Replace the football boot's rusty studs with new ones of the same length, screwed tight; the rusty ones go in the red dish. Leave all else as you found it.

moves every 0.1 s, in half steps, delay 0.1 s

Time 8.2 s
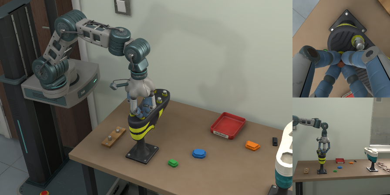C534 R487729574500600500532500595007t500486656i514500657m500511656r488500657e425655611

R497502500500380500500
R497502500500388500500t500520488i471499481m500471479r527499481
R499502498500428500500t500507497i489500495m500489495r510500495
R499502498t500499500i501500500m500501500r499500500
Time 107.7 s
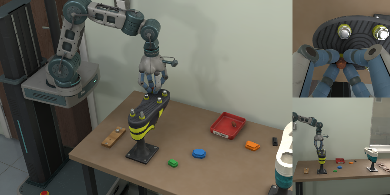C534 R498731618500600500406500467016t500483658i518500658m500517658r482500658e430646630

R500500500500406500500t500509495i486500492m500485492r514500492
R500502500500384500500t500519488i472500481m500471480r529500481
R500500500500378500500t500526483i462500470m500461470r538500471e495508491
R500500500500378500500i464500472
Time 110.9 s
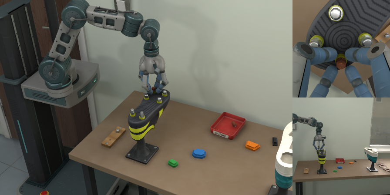C534 R498731618500600500417500555027t500477657i523500657m500523657r477500657e428649627

hold
R500500500500550500500e499504498
R500500500500598500500
R500500500500618500500
R501500502500620500500
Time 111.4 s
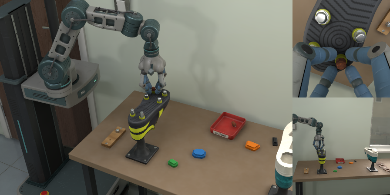C534 R498731618500600500441500581027t500477657i523500657m500523657r477500657e428649627

R501500502500620500500
R499500498500622500500
R500500500500622500500e499504498
R500500500501620502500
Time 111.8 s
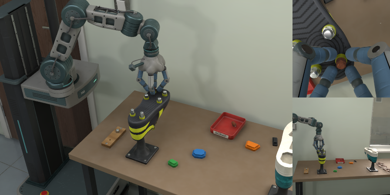C534 R498731618501600500537500593027t500477657i523500657m500523657r477500657e428649628

R499500498501620502500
R500500500500620500500
R501500502500620500500
R500498500500622500500
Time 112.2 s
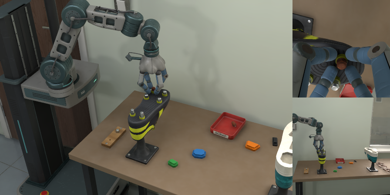C534 R498731618500600500595500530027t500477657i523500657m500523657r477500657e429648628

R500500500500622500500
R500500500500620500500
R500500500500620500500
R500500500500620500500e500500500
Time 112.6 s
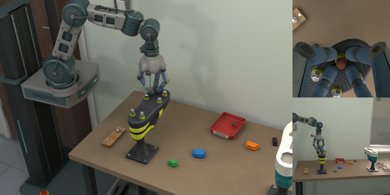C534 R498731618500600500583500444027t500477657i523500657m500523657r477500657e429647629

R500500500500620500500
R497500500500620500500
R500500500500620500500
R500500500500620500500
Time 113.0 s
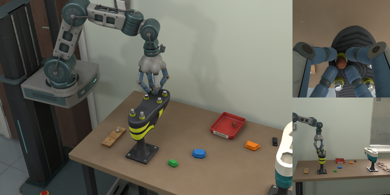C534 R498731618500600500519500402027t500477657i523500657m500523657r477500657e429647629

R500500500499622498500
R500500500499622498500t500505500i496500500m500495500r504500500e499502498
R500500500500620500500
R499500498500612500500t500505500m500495500r504500500
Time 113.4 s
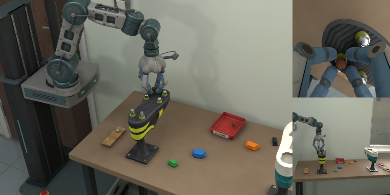C534 R498731618500600499435499424025t500478657i523500657m500522657r477500657e430646629

R501500502500570500500t500505500i496500500m500495500r504500500
R501500502500518500500t500500499i496500500m500495500r504500500
R499500498500454500500t500499500i496500500m500499500r504500500
R500500500500406500500i496500500m500500499r504500500
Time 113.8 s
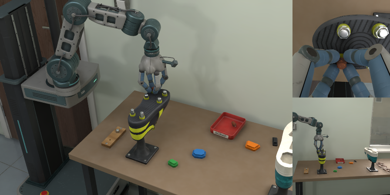C534 R498731618499600500407499462016t500482657i518500657m500517658r483500657e430646630

R500500500500384500500t500506498i494500497m500492496r507500497
R500500500500378500500t500517492i478500487m500476486r522500487
R500500500500378500500t500525485i466500475m500464475r534500475
R500500500500380500500t500526483i464500472m500462471r537500471
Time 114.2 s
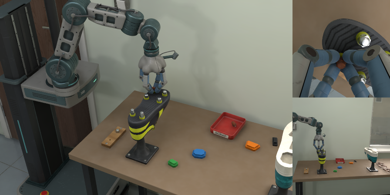C534 R498731618500600499467499405012t500484657i515500657m500515657r485500657e429646629

R500500500500380500500m500463472r535500473
R500500500500378500500i465500474r534500474
R500500500501378502500t500524485e496508493
R500500500501380502500
